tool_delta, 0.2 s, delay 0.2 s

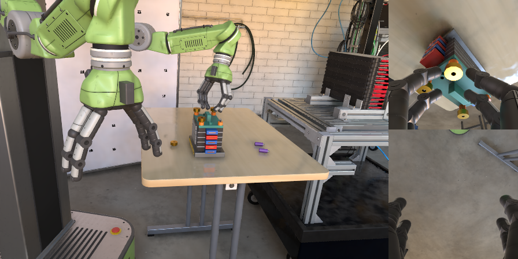R -123 214 450, 0 100 0, 74 0 68, 126, tips 18 -74 147, 18 74 147, -18 74 147, -18 -74 147. L 76 260 987, -15 96 -25, 84 0 -54, 33, tips 18 25 147, 18 -24 146, -18 -24 147, -18 24 147. Base. Camera 1099, 2 33 94, 100 -5 0

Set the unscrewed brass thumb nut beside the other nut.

R500500500 L500500500500500499486t500491500i500508501m500507500r500493500 B500500500
